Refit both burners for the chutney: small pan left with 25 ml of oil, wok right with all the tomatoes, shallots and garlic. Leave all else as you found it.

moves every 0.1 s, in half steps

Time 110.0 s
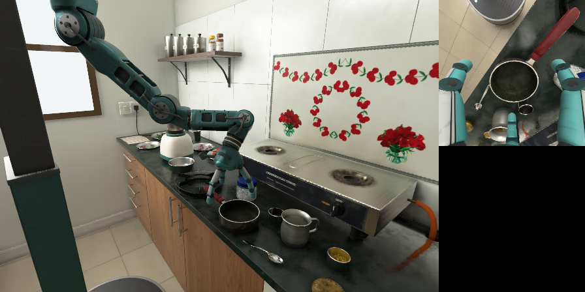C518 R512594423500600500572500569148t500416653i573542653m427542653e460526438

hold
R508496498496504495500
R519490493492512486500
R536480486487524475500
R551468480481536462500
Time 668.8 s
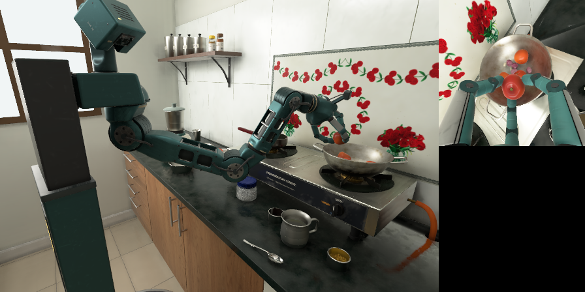C518 R606549434567574505440558445036t500475652i525514652m478513652e517570421

R542506503500500516500i490492495m507497497
R551512505499500519500i489491495m508497497
R553518506499498519500t501509496i488490494m510496496
R553520506499498519500t501510496i487489494m511495496
R547530504498500515500t501511496i486489494m512495495
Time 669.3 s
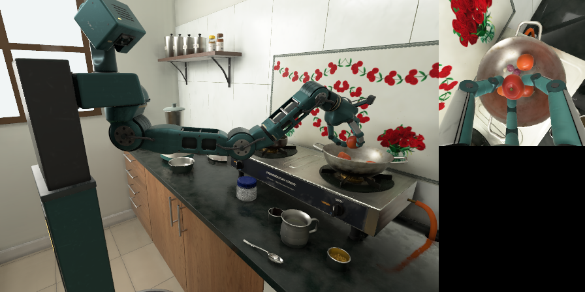C518 R620554435553585505431546444036t500475652i525514652m478513652e521551422

R538552504498500509500i486489494m512495495
R528562503499500504500i486489494m512495495
R519552501i486489494m511495496
R513536501i486489494m511495496
R506522500t501507497i490492496m506498498
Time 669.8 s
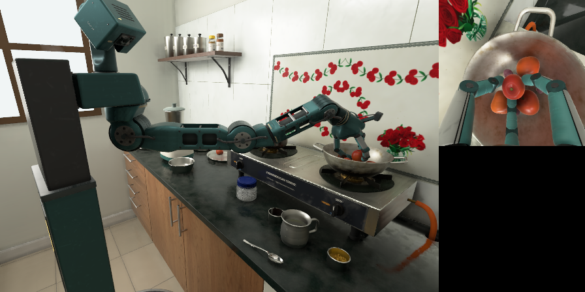C518 R625566435550587504429543444036t500475652i525514652m478513652e522546422

R502512501i490492496m506498498
Ri490491495m506498498
Ri490491495m507498497
Ri489491495m507498497
Rt501508497i489491495m507497497
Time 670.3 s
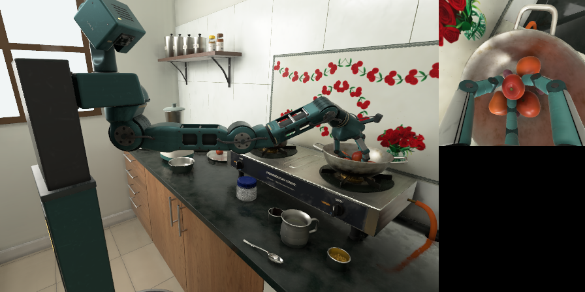C518 R626567435550586504429544444036t500475652i525514652m478513651e522546422

Rt500504499i494495498m504499499
Rt500499500i500500501m500500501
R498498501i501500500m499501500
R498496501t500499500i501501500m498501500
R496482501t500498499i502501499
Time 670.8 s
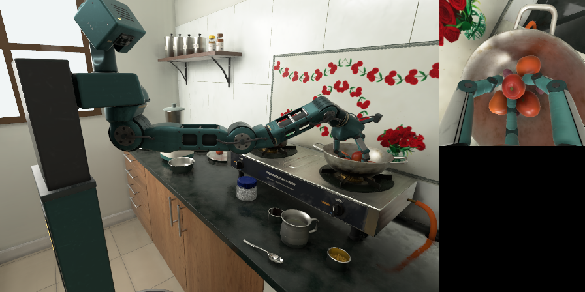C518 R625567436550587504429543444040t500473653i527516653m477514652e522547422

R488458503t500497500i502501499m497502500
R476436513500498500500t500490500i507504500m492505500
R463422531501494502500t500490500m491505500
R452424550502490501500t500492500i504503500
R446436567502488501500
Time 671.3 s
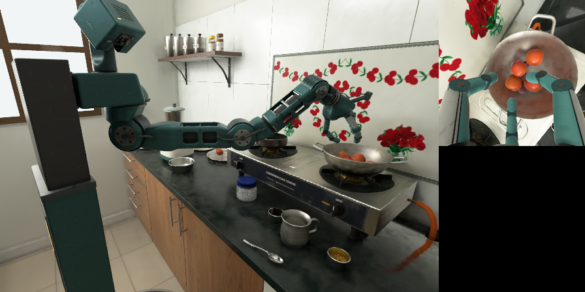C518 R616549444550586508432544441059t500462652i533519652m468519652e522544425

R440458578502486501500
R436474586502486501500
R433486589502486501500
R433492589503486503500
R433498589503486503500
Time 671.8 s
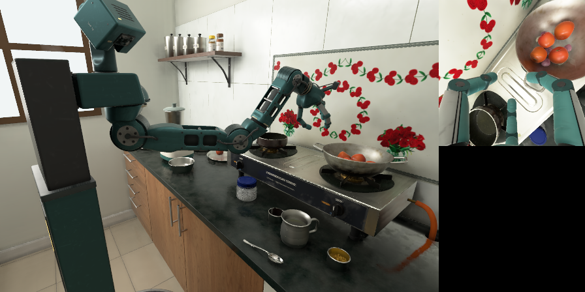C518 R599543466548586516440545434060t500462652i533519652m467519652e520551436

R433502589502486501500
R433502591502486501500
R433500589503486503500
R433500589503486503500
R434500586502486501500
